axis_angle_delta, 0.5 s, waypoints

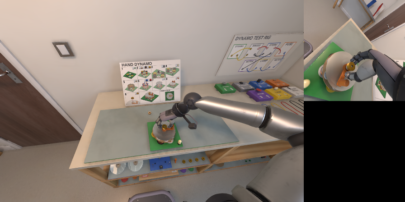R 409 -117 88, 0 -2 -100, 22 98 -2, 32, tips 12 17 104, 20 61 105, 6 61 105, -9 34 55. Base. Camera 132 -13 545, 72 -9 -69, -13 -99 0

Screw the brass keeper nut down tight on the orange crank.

position: 0.0 0.2 0.1; rotation: 0.01 0.00 1.00 71.3; gripper: 3.1; thumb: 0.0 0.0 0.0; index: 0.0 0.0 0.0; middle: 0.0 -0.1 0.0; ring: 0.0 0.0 0.0
base: 0.0 0.0 0.0
